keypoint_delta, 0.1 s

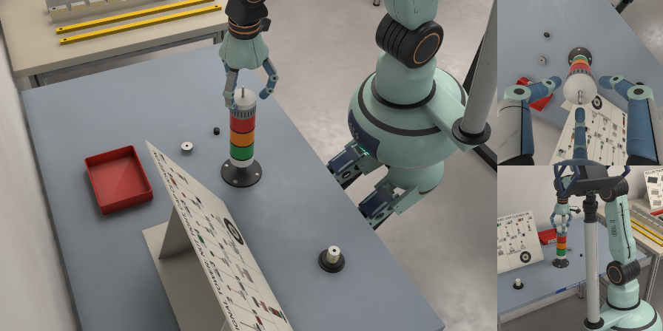R 5 685 824, 0 100 1, 54 0 -84, 65, tips 0 -40 146, 35 20 146, -35 20 146. Base. Camera 1712, 2 74 67, 100 -2 0

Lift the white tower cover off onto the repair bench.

R500506500500500500500500500t500501500i500500500m500500500 B500500500
